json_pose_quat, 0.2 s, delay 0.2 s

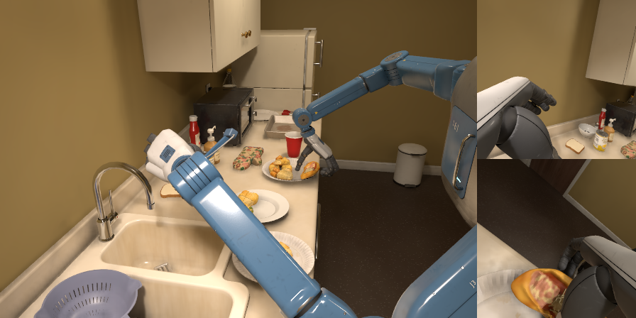R 520 -663 18, 24 1 -97, -97 -4 -24, 101, tips 21 -6 177, 33 114 149, 7 120 157, -19 111 150, -45 97 129. L 834 76 389, 3 -84 -55, -87 24 -42, 136, tips 21 15 175, 30 -148 177, 6 -149 178, -18 -150 173, -40 -147 146. Camera 506 887 759, 21 -89 -40, -97 -22 -3
{"right": {"position": [0.520, -0.663, 0.018], "rotation": [0.087, -0.716, 0.687, -0.081], "gripper": 0.101, "thumb": [0.021, -0.006, 0.177], "index": [0.033, 0.114, 0.149], "middle": [0.007, 0.120, 0.157], "ring": [-0.019, 0.111, 0.150], "little": [-0.045, 0.097, 0.129]}, "left": {"position": [0.834, 0.076, 0.389], "rotation": [0.229, 0.453, -0.753, 0.418], "gripper": 0.136, "thumb": [0.021, 0.015, 0.175], "index": [0.030, -0.148, 0.177], "middle": [0.006, -0.149, 0.178], "ring": [-0.018, -0.150, 0.173], "little": [-0.040, -0.147, 0.146]}}

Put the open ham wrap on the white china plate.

{"right": {"position": [0.526, -0.665, 0.021], "rotation": [0.087, -0.717, 0.687, -0.082], "thumb": [0.021, -0.005, 0.177], "middle": [0.007, 0.119, 0.158]}, "left": {"position": [0.833, 0.076, 0.390], "rotation": [0.228, 0.453, -0.753, 0.419]}}
